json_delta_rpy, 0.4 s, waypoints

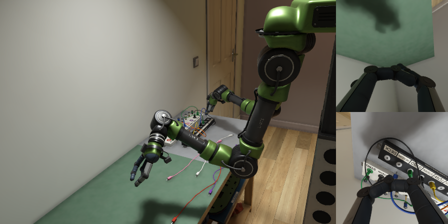R 626 -489 901, 42 -7 -91, -49 83 -28, 0, tips 0 -6 147, 12 -21 98, -12 13 145. L 480 493 1040, 28 57 -77, -75 63 19, 0, tips 0 18 145, 12 21 97, -12 -20 147. Base. Camera -52 1080 1624, 50 -78 -39, -85 -52 -7

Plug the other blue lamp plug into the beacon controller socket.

{"right": {"position": {"x": -1.1, "y": 1.4, "z": -32.2}, "rotation": {"roll": 2.0, "pitch": -5.3, "yaw": -1.1}, "thumb": {"thumb_x": 0.0, "thumb_y": 14.4, "thumb_z": -6.6}, "index": {"index_x": 0.0, "index_y": -0.6, "index_z": -0.7}, "middle": {"middle_x": 0.0, "middle_y": -19.8, "middle_z": -9.0}}, "left": {"position": {"x": 0.3, "y": 0.3, "z": -0.6}, "thumb": {"thumb_x": 0.0, "thumb_y": 0.5, "thumb_z": 0.2}, "index": {"index_x": 0.0, "index_y": 0.0, "index_z": 0.7}, "middle": {"middle_x": 0.0, "middle_y": 0.1, "middle_z": 0.1}}, "base": {"forward": 0.0, "left": -0.1, "turn_left": 0.0}}
